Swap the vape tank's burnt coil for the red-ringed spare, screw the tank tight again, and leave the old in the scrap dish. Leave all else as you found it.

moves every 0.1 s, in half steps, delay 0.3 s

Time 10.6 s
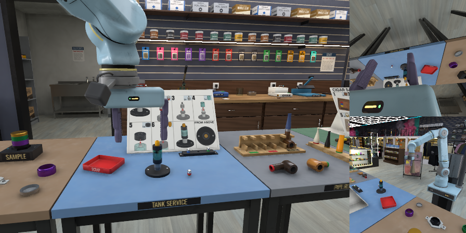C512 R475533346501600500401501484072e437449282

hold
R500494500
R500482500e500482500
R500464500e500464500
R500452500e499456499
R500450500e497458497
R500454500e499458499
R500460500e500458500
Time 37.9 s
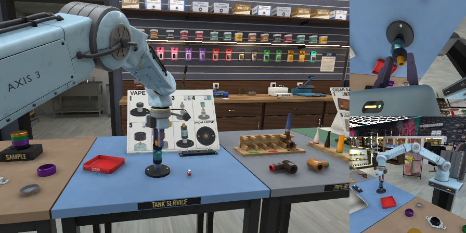C512 R490561417500600500535500406032e465483344

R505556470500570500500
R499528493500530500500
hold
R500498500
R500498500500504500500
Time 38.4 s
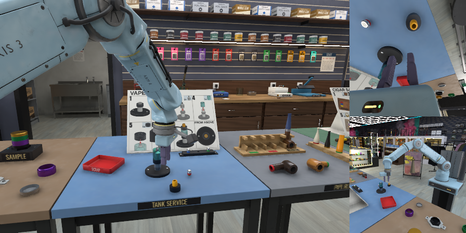C512 R492572405500600500469500405026e465478341

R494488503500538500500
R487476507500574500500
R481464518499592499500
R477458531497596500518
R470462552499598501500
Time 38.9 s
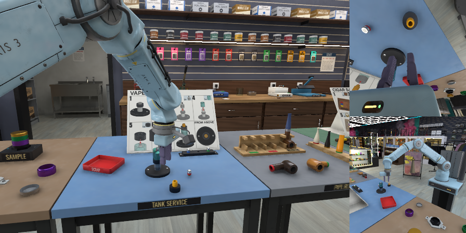C512 R491569405500600501444500417026e462476341

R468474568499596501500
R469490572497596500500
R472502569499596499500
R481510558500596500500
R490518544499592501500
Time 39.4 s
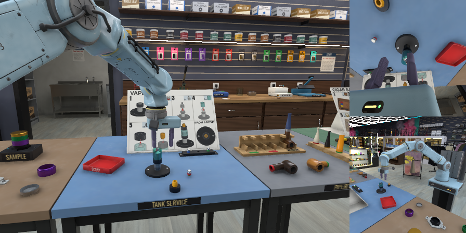C512 R484560419500600500400500493044e450484350

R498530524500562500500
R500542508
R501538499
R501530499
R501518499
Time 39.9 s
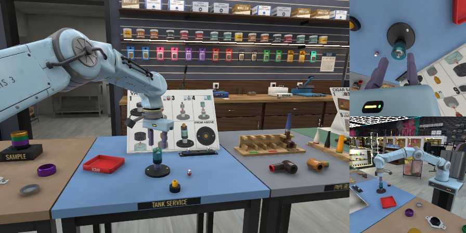C512 R481567429501600500416500554044e447498357

R501510499500500500493
R504504499
R501502499500500500487
R501500499
hold
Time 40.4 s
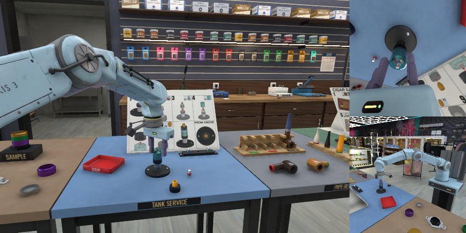C512 R482571429500600500416500554037e448500357

hold
R500492500
R500484500
R500472500
R499464501
R499452501
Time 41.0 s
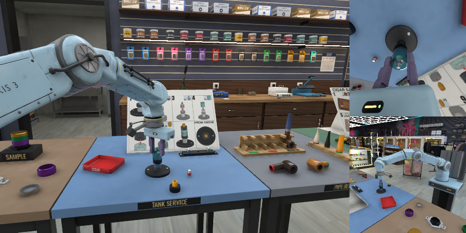C512 R482570429500600500416500554032e448499357

R493448501500506500500
R470456504499534501500
R443474508499566501500
R425508509500580500500
R425546506500584500500
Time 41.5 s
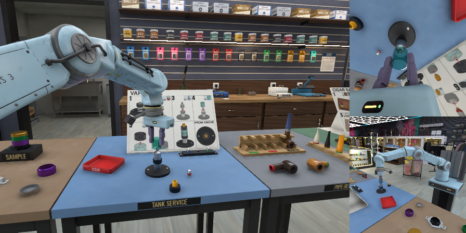C512 R481559429500600500419500558032e446494356

R449576505499584501500
R477590503497584500500
R497582500497582500500e476554518
R506564500500576500500
R506546500500548500500
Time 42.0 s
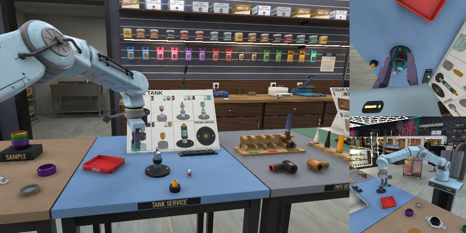C512 R464569431500600500481500598032e432498359

R504534499500518500500
R500522500
R499512499
hold
hold
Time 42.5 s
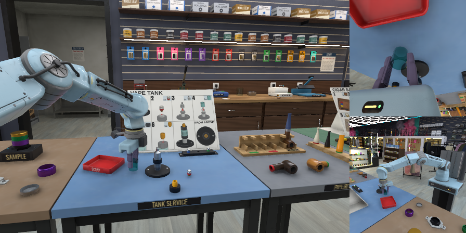C512 R465583431500600500526500597032e430507362

hold
R500502500
hold
R500504500
hold
hold
R500500500
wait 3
R500500500500500500512
hold
hold
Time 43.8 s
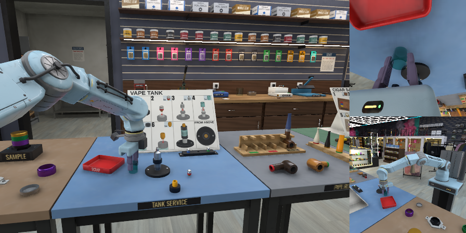C512 R465584431500600500525500597032e430507362

hold
R501500501
R501498504
R500490506
R501472504
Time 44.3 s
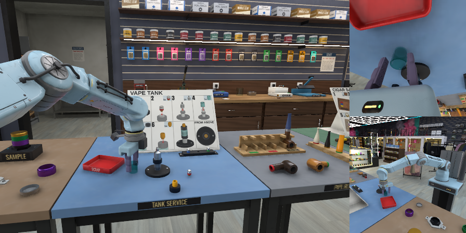C512 R465584431500600500525500597044e430507362

R504458499500518500500
R511452494500558500500
R517448492500592500500
R524442490500606500500
R530442488500608500492
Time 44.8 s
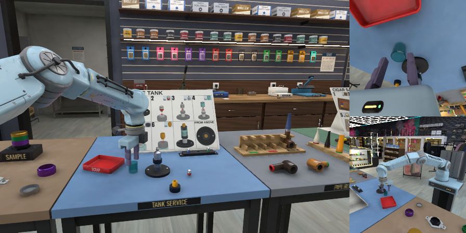C512 R466576431500600500543500590044e430504361

R541448485499608501500
R551460484499608501500
R558476482499608501500
R554492484500606500500
R548500486499608499500
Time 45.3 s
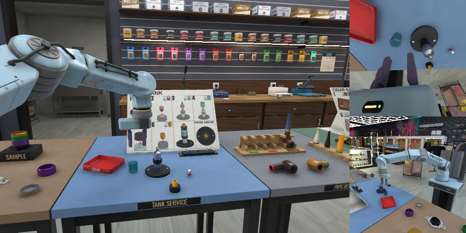C512 R476562427500600500599500510036e431500360

R535506488497608500500e507532507
R521514490499608501500
R507524493500590500500
R501540496501550499500
R500550500
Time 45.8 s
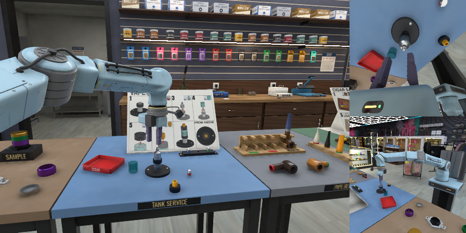C512 R487562423500600500561500421036e434506361

R501544501
R500530500
R499518501
R497510503500500500493
hold
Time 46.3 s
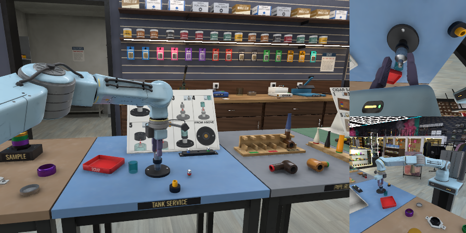C512 R487572423500600500542500409036e432513363

R500500503500500500484
hold
hold
hold
R499500501500498500493
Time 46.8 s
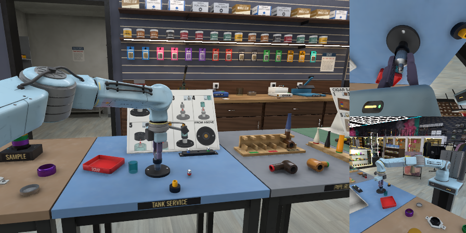C512 R487574424500600500542500409024e433514363

R500500500500500500504
hold
hold
hold
hold
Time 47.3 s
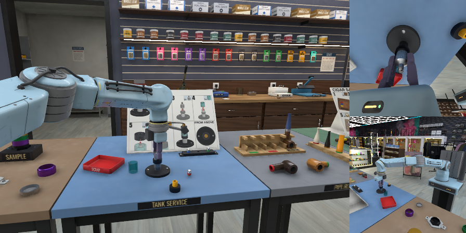C512 R487574424500600500542500409024e432514363

R503500503500454500500
R507500507500408500500
R507500510500388500500
R506500511503384500500
R501500513503384500500
R500500514501386501500
R497500514501386501500
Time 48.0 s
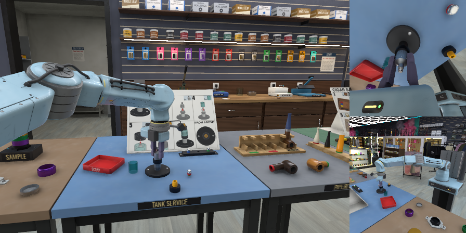C512 R488574425500600500589500454024e438511362

R496500513501388501500e518502496
R491500511501388501500
R490500510503392500500
R489500508501390501500
R489500506500390500500
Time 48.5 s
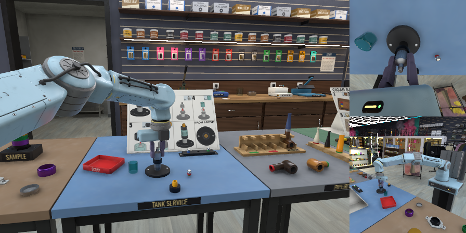C512 R488574428500600500583500555024e444510361

R487498504503392500500
R487500501503390500500
R487500498503390500500
R487500496501390501500
R489498494501390501500
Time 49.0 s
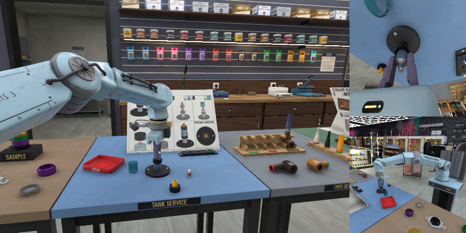C512 R485574429500600500496500600024e446506360

R490498493503390500500
R492498491503390500500
R493498490501390501500
R496498490501392501500e510478490
R499498490501390501500
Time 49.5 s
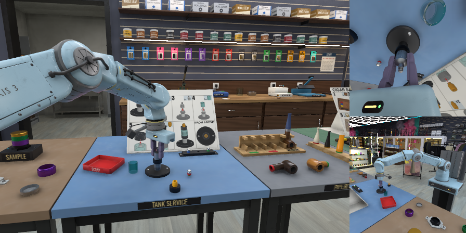C512 R483574428500600500412500547024e448500357

R500498489501390501500
R503498492503390500500
R504498493501390501500
R506498494501390501500
R507498496501390501500
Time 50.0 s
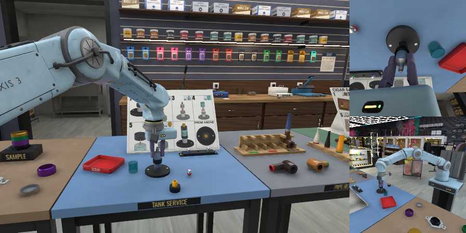C512 R483574425500600500414500449024e453495354

R507498499501392501500
R508498500503394503500
R507498501503396503500
R507498504501394501500
R504498504503418500500
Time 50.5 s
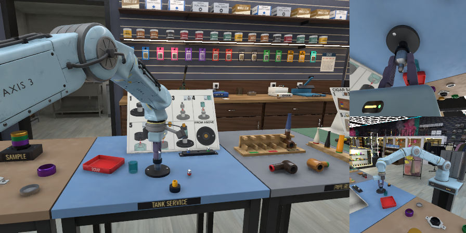C512 R486574423501600499499499400024e460494352

R500498503501460501500
R499498501501490501500
hold
hold
R500500500500500500500
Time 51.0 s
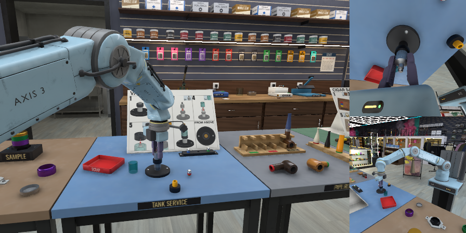C512 R487574424501600500561499421024e464496351

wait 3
R500500500500502500510
R500500500500500500509
R500500500500500500500
hold
R497500500501516501500
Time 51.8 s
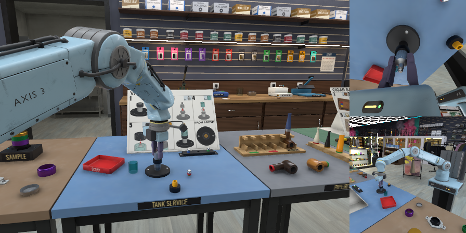C512 R488574424501600500562499421033e464496351

R493498496501556501500
R487498493499588501500
R487498496499600501500
R487500498500602500500
R489502500499604499500
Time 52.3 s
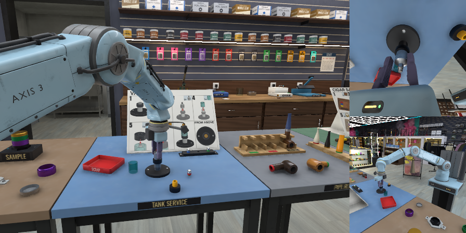C512 R486573423500600500529500404033e462494351

R487500504497610500500
R489500508499610501500
R490500510499610499500
R491500511499610499500
R493502513499610501500
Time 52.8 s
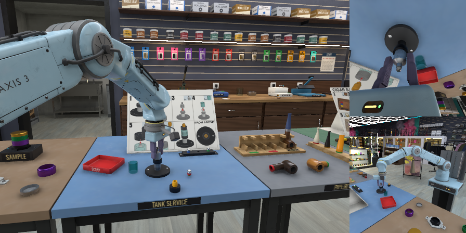C512 R483573424500600500435500424033e455493353

R498502513499610501500
R501500513497608500500
R503500514497610500500
R504500513500610500500
R508500511500610500500
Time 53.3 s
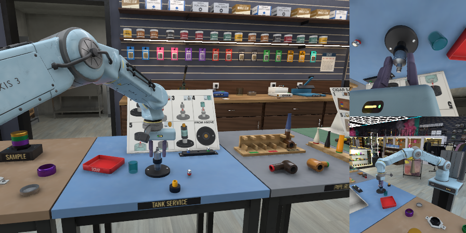C512 R482573427500600500401500517033e449498357

R510500510499610501500
R513502507499610501500
R514502503497608500500
R513500502497608500500
R514500500500610500500
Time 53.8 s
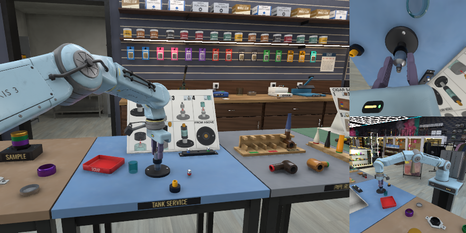C512 R484573430500600500464500593033e447505359

R513500496500610500500
R513500493499610501500e490514504
R511502492499610501500
R507500490500608500500
R507500487500610500500
